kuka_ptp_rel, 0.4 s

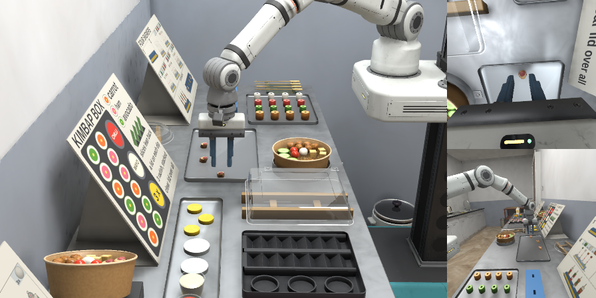R joints -41 63 62 1 54 -50, 589 476 50, 1 0 -100, 100 2 1, 28. Torso joints 539. Base. Camera 558 1808 664, 2 -92 -40, -100 -2 0

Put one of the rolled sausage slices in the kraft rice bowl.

PTP_REL {A1 0.02, A2 1.39, A3 -0.95, A4 -0.08, A5 -0.38, A6 0.54}
